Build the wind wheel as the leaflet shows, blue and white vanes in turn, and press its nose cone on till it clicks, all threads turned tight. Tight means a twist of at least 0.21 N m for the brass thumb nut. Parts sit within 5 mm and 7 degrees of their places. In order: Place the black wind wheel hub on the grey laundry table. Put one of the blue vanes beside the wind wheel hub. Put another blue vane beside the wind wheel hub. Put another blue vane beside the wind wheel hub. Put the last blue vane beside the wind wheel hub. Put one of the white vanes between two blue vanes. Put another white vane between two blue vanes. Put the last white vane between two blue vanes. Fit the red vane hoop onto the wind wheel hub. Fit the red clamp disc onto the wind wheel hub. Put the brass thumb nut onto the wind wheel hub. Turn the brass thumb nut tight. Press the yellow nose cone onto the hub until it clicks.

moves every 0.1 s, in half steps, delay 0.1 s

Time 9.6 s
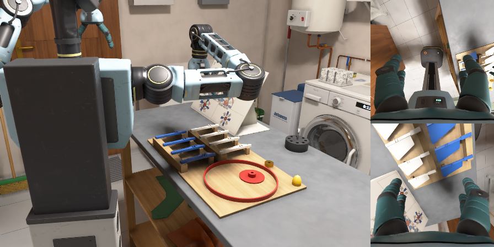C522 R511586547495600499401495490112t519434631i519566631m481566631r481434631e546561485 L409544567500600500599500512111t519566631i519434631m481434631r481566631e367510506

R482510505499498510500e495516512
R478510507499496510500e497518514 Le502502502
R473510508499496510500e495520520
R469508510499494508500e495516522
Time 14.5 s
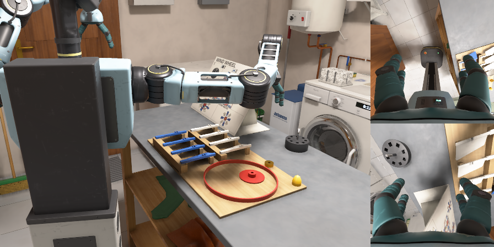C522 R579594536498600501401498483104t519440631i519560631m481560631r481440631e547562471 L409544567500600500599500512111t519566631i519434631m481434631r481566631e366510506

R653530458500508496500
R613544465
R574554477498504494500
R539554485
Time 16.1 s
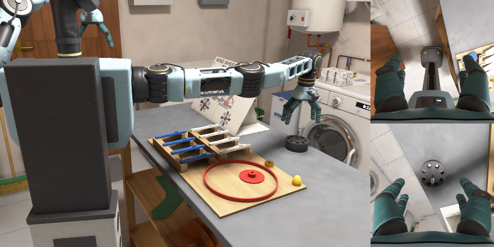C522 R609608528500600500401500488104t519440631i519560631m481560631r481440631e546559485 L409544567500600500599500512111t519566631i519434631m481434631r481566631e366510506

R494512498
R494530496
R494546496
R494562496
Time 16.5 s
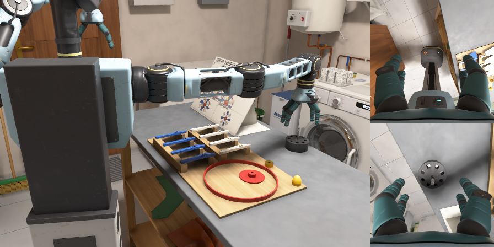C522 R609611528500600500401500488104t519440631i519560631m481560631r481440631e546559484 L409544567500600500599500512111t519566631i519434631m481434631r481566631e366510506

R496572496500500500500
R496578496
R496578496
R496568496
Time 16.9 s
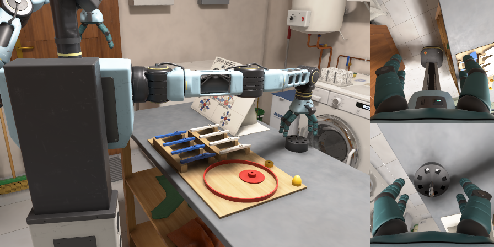C522 R609622528500600500401500488104t519440631i519560631m481560631r481440631e546560484 L409544567500600500599500512111t519566631i519434631m481434631r481566631e366510506

R498558496
R498540496
R498524496
R496512498
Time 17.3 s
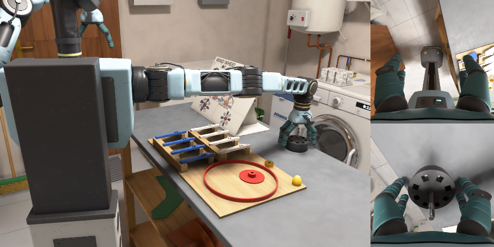C522 R609632528500600500401500488104t519440631i519560631m481560631r481440631e546562486 L409544567500600500599500512111t519566631i519434631m481434631r481566631e366510506

hold
hold
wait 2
Rt500512500i500488500m500488500r500512500
hold
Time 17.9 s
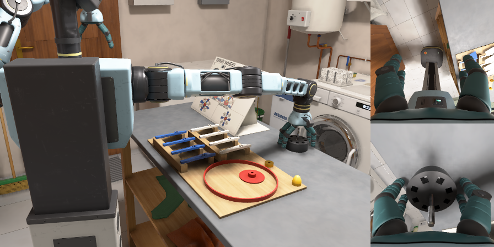C522 R609633528500600500401500488104t519440631i519560631m481560631r481440631e546562487 L409544567500600500599500512111t519566631i519434631m481434631r481566631e366510506

Rt500512500i500489500m500489500r500511500
Rt500511500i500489500m500489500r500511500
Rt500501500i500499500m500499500r500501500
Rt500508500i500487500m500488500r500512500
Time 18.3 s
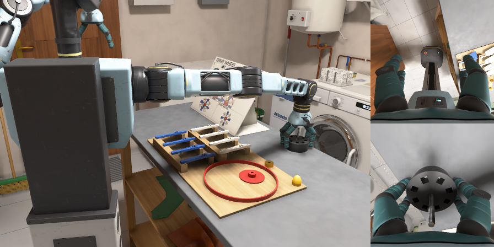C522 R609633528500600500401500488079t519452631i519548631m481548631r481452631e546562487 L409544567500600500599500512111t519566631i519434631m481434631r481566631e366510506

Rt500521499i500468497m500469497r500530497
Rt500533495i500451489m500453489r500548489
Rm500454489
hold
Ri500453488
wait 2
R496492498
R496488498
R496476498
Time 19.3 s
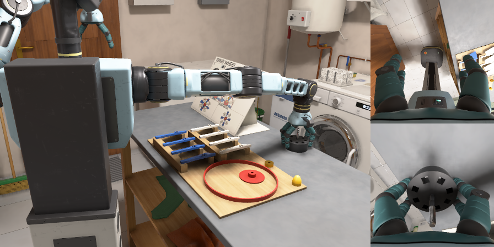C522 R609633528500600500401500488075t519455631i519545632m481544632r481456632e546562487 L409544567500600500599500512111t519566631i519434631m481434631r481566631e366510506

R496460496
R496440496
R494426496
R494410496
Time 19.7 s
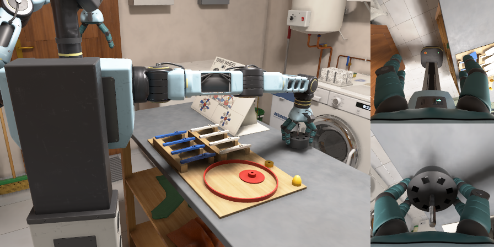C522 R609627528500600500401500488075t519455631i519545632m481544632r481456632e546561485 L409544567500600500599500512111t519566631i519434631m481434631r481566631e366510506

R494406498
R496410496
R496422496
R496438498
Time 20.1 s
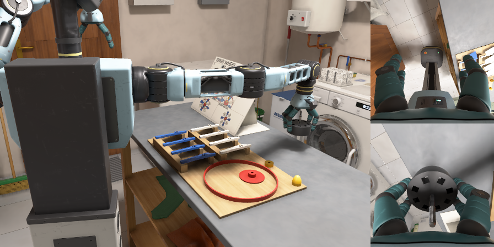C522 R609614528500600500401500488074t519455631i519545632m481544632r481456632e546559482 L409544567500600500599500512111t519566631i519434631m481434631r481566631e366510506

R496456498
R494472498
hold
hold
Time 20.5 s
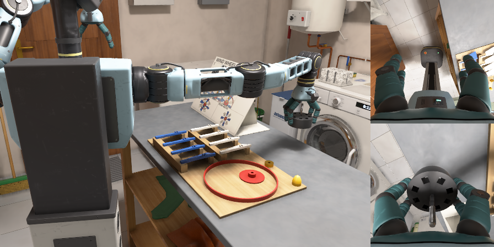C522 R609608528500600500401500488074t519455631i519545632m481544632r481456632e546558483 L409544567500600500599500512111t519566631i519434631m481434631r481566631e366510506

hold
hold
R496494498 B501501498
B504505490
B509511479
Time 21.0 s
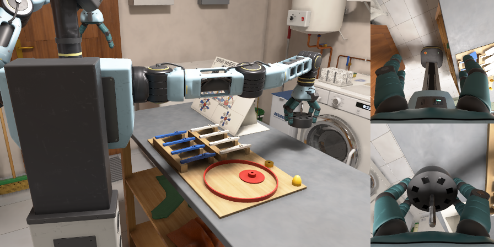C522 R609608528500600500401500489074t519455631i519545632m481544632r481456632e546558483 L409544567500600500599500512111t519566631i519434631m481434631r481566631e366510506

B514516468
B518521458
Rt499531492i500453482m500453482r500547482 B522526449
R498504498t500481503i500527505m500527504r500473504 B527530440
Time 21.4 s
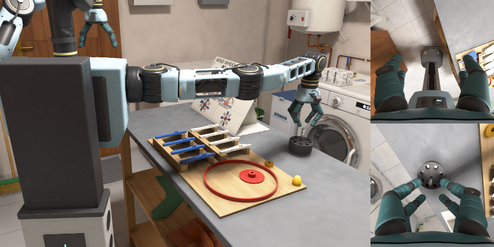C522 R608607516500600500400500497016t519480628i519512626m481512627r481488627e542558477 L412544572500600500600500503111t519566631i519434631m481434631r481566631e364510516

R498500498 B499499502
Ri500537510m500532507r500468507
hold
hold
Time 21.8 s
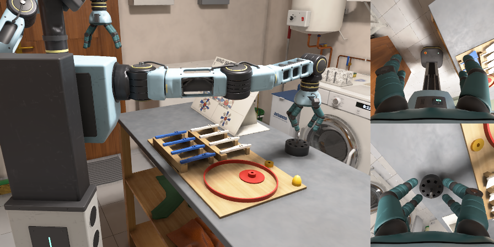C522 R604607511501600499400501503052t519463631i519532631m481533631r481467631e538558471 L412546579500600498600500498111t519566631i519434631m481434631r481566631e363509520

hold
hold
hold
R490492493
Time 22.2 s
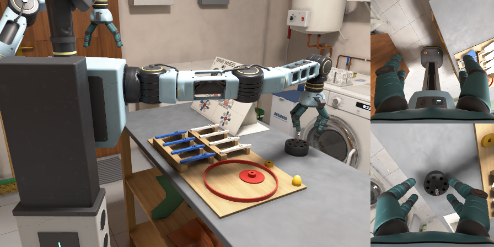C522 R609608512500600500400500500062t519461631i519539631m481539631r481461631e541558475 L416544574500600500600500500111t519566631i519434631m481434631r481566631e365510519

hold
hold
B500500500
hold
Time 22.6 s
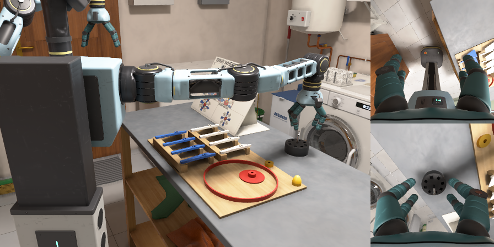C522 R608607510500600500400500501062t519461631i519539631m481539631r481461631e540558475 L414544573500600500600500500111t519566631i519434631m481434631r481566631e364509519

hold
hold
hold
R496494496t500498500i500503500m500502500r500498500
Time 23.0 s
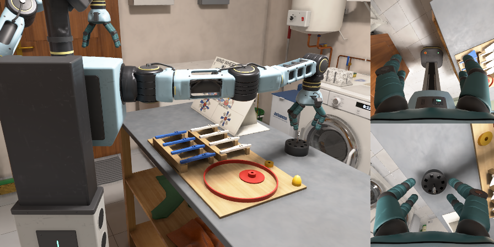C522 R608607512500600500400500501062t519461631i519539631m481539631r481461631e540558475 L414544575500600500600500500111t519566631i519434631m481434631r481566631e364510519

R498494498t500486500i500514500m500514500r500486500
R498490500t500479500i500521500m500521500r500479500
R496490498
hold
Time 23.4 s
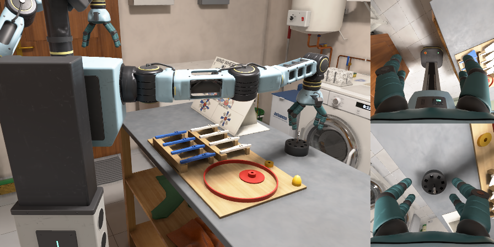C522 R608607511500600500400500501084t519449631i519549632m481549632r481451632e540558475 L414544574500600500600500500111t519566631i519434631m481434631r481566631e364510519

L496498496
hold
hold
hold
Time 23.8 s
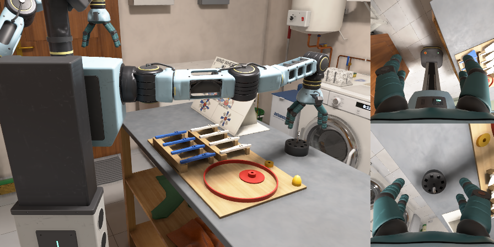C522 R607606511500600500400500501104t519440631i519560631m481560631r481440631e540558475 L414544574500600500600500500111t519566631i519434631m481434631r481566631e364510519

B498496498
B492487491
B486477484
B484474482
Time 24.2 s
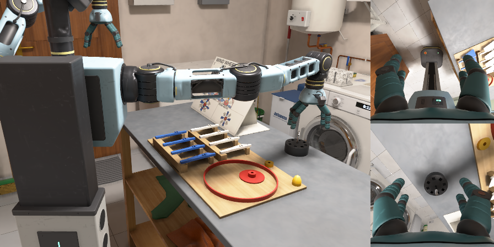C522 R610605507500600500400500502104t519440631i519560631m481560631r481440631e542558472 L418544573500600499600500498111t519566631i519434631m481434631r481566631e367510518

B488480487
hold
hold
hold
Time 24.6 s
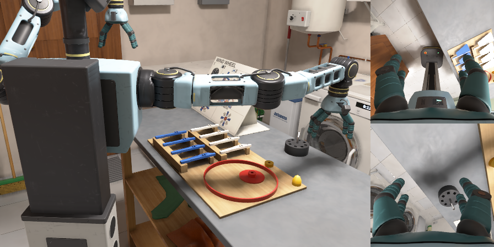C522 R622607495499600500400499506104t519440631i519560631m481560631r481440631e551558462 L432543566499600500600501495111t519566631i519434631m481434631r481566631e377510515

hold
hold
hold
hold
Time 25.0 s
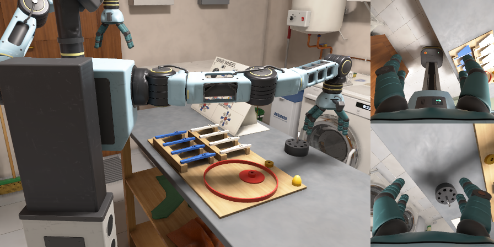C522 R619606496500600500400500505104t519440631i519560631m481560631r481440631e551558463 L429544568500600500600500495111t519566631i519434631m481434631r481566631e377510515

hold
hold
hold
hold
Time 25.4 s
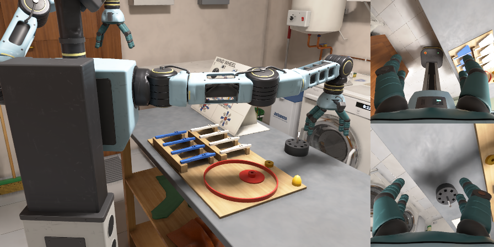C522 R619606496500600500400500505104t519440631i519560631m481560631r481440631e551558463 L429544568500600500600500495111t519566631i519434631m481434631r481566631e377510515

hold
R491490507
R482478523
R462468554
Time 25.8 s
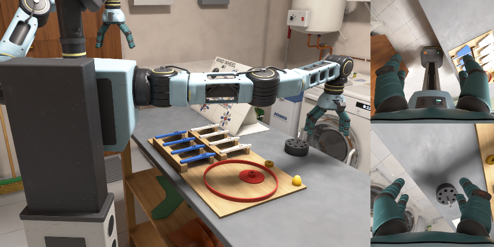C522 R619605497500600500400500505104t519440631i519560631m481560631r481440631e551558463 L430544568500600500600500495111t519566631i519434631m481434631r481566631e377510515

R446464585
R435472604
R433486610
R444510588
